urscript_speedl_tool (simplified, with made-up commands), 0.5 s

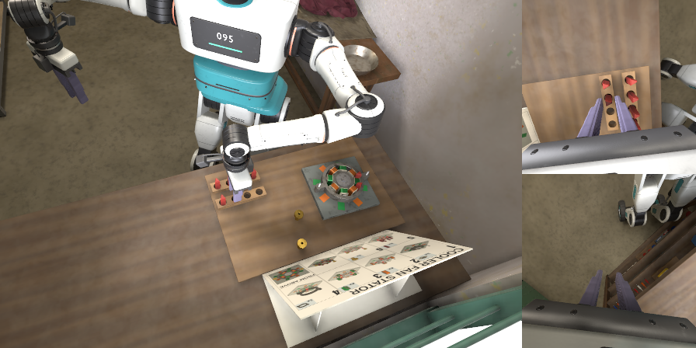R -493 708 678, 0 100 0, 84 0 -54, 32. L -15 832 437, 0 100 1, -35 -1 94, 30. Base. Camera 900, 6 85 52, 100 -8 0

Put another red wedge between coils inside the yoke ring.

right: speedl(in_tool([0.000, 0.000, 0.000, 0.00, 0.00, 0.00]), a=5)
right: rq_move(192)
left: speedl(in_tool([-0.003, 0.000, -0.016, 0.00, 0.00, -0.03]), a=5)
left: rq_move(255)
set_base([0.000, 0.000, 0.000])
